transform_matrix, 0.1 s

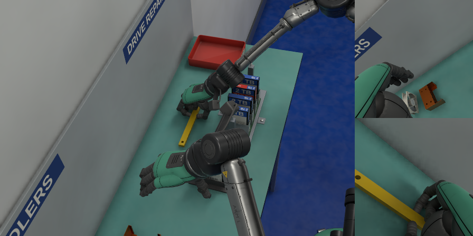R 633 -191 -4, 3 2 -100, 100 2 3, 5, tips 18 32 106, 18 60 108, 6 45 62, -10 42 56, -22 41 51. L 523 211 273, 0 0 -100, -100 0 0, 96, tips 15 12 123, 21 -106 124, 4 -106 125, -13 -107 122, -28 -104 102. Camera 304 638 1044, 27 -59 -76, -94 -32 -9
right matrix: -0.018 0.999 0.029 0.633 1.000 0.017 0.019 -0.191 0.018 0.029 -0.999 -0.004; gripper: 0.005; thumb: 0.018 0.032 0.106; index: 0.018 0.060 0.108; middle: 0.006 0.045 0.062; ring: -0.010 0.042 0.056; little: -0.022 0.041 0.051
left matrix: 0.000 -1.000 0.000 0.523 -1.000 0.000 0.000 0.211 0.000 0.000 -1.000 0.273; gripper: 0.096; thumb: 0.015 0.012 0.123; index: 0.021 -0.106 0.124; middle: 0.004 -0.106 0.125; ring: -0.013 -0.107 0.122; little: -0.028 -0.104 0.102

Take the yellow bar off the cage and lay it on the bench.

right matrix: -0.017 0.999 0.028 0.633 1.000 0.017 0.018 -0.191 0.018 0.028 -0.999 -0.006; gripper: 0.007; index: 0.018 0.061 0.108; ring: -0.011 0.043 0.056; little: -0.021 0.041 0.052
